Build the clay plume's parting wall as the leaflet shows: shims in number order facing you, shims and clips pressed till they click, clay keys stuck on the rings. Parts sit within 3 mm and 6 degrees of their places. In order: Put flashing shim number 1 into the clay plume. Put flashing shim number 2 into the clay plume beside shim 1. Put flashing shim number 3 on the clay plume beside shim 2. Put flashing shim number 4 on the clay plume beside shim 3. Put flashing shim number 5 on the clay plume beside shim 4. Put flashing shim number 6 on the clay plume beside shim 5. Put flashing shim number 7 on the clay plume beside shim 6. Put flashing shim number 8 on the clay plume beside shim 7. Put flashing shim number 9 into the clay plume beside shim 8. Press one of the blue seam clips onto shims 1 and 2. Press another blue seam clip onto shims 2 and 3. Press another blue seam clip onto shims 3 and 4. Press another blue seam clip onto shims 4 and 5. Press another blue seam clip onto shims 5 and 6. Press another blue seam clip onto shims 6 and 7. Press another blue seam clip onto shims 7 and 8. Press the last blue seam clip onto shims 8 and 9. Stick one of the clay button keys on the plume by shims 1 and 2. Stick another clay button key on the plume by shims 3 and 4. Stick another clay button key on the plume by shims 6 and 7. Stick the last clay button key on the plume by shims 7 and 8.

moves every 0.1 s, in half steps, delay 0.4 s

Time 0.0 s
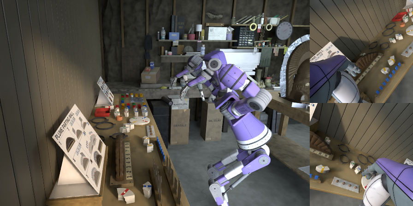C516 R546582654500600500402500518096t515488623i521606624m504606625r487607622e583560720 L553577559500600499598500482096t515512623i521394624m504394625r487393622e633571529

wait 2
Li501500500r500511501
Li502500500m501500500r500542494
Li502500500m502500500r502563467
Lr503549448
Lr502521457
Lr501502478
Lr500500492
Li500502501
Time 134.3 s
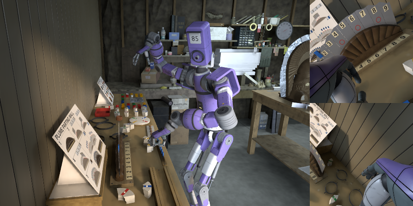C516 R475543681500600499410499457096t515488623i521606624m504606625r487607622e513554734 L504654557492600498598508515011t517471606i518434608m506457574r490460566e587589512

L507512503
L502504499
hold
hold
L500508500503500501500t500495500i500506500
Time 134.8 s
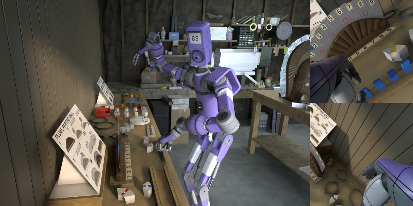C516 R475543681500600499410499457096t515488623i521606624m504606625r487607622e513554734 L513665563492600498599508515011t517471606i518434608m506457574r490460566e590595514

L497516499
L497518499501502502500i501506500
L497518499i501506500
Li501506500
Lt500498500i500506500
Lt500497500i500505499
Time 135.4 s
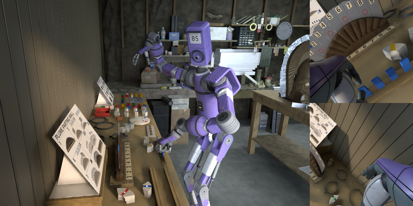C516 R475543681500600499410499457096t515488623i521606624m504606625r487607622e513554734 L512667562492600499599508515005t517468607i518439608m506457574r490460566e590596514

Lt500497500i500501499
Lt501499499i501504498
Lt501493495i502509494m500500498r500500498
Lt502488492i503514491m500500497r500500497
L501498502t502486492i503515490m500500497r500500497
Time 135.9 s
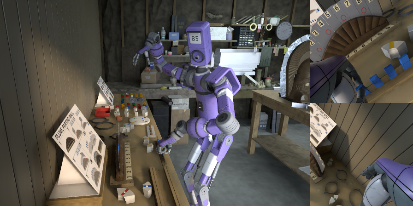C516 R475543681500600499410499457096t515488623i521606624m504606625r487607622e513554734 L512669562491600499599509514000t517465607i519446609m506457574r490460566e590597514

L501486502t502485492m500500497r500500497
L499472498m500500497r500500497
L489458490t502485491i503515489m500500497r500500497
L476450482m500500497r500500497
L458444472e482464488
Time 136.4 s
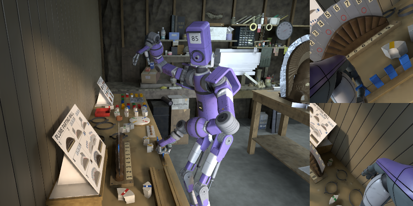C516 R474543681500600499410499457096t515488623i521606624m504606625r487607622e513554734 L512669562491600499599509514000t518464606i519447608m507457572r490460564e590597514

L444440462m500500497r500499497e475458487
L436438456e473460491
L433438453e472462494
L431438452m500499498r500499499e470464498
L431440452e468466499
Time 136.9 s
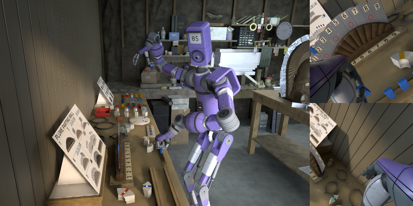C516 R475543681500600499410499457096t515488623i521606624m504606625r487607622e513554734 L507657559491600499599509514000t517464606i519447609m507457567r490460559e589591512

L432440451e468468502
L432440451e464470504
L428440451e458470508
L424446452e452474514
L421450456e446478520
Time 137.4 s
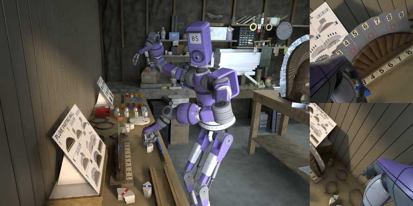C516 R475543681500600499410499457096t515488623i521606624m504606625r487607622e513554734 L490642547492600499599508514000t517464606i519447609m507456564r490458556e580580511

L421458458e443482525
L425472465499498503500e442488528
L431482471
L446494480
L463500491
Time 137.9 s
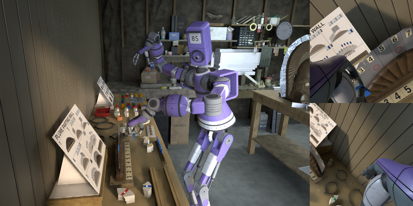C516 R475543681500600499410499457096t515488623i521606624m504606625r487607622e513554734 L468625533492600500599508514000t517464606i519447609m507455563r490458556e568573514

L481504496
hold
hold
hold
L500502500500496500500
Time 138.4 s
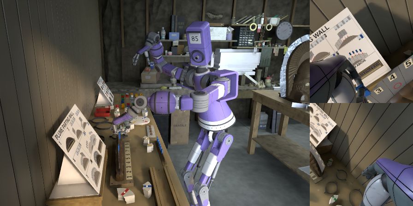C516 R474543681500600499410499457096t515488623i521606624m504606625r487607622e513554734 L451620526491600500599509515000t517464606i519447609m507455563r490458556e554571522

L500506500499490503500
L500510500498488504500
L502510499498490504500
L500508500499494503500
L500510500500496500500
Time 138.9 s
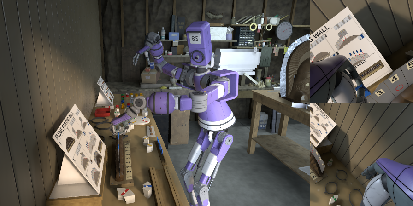C516 R475543681500600499410499457096t515488623i521606624m504606625r487607622e513554734 L450621526491600500598509516000t517464606i519447609m507455563r490458556e553572523

L500510500
L500510500
L500512500
L500512500
L500510500
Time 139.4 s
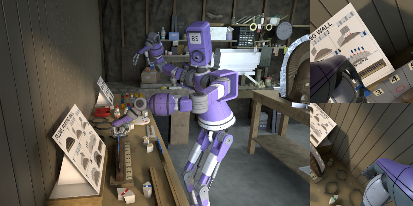C516 R475543681500600499410499457096t515488623i521606624m504606625r487607622e513554734 L450623526488599498597512523000t517464606i519447609m507455563r490458556e554573522

L500508500
L501510502
L503510501
L503512501
L503514501
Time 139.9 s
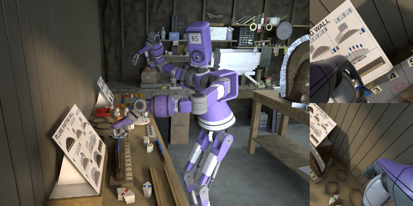C516 R475543681500600499410499457096t515488623i521606624m504606625r487607622e513554734 L450626526489599498597511524000t517464606i519447609m507455563r490458556e554574523

L504518500
L504522500
L506526501
L506530501
L507532500t503487494r499499500
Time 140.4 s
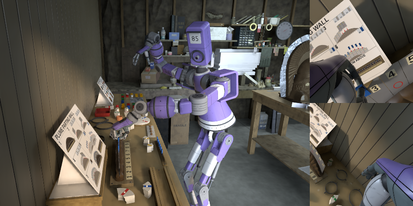C516 R475543681500600499410499457096t515488623i521606624m504606625r487607622e513554734 L450628526488599498596512523000t517464606i519447608m507455563r490458556e554575523

L507534500
L507536500
R499500498 L499500498500500500500
L499496498499500498500
Lt502487494
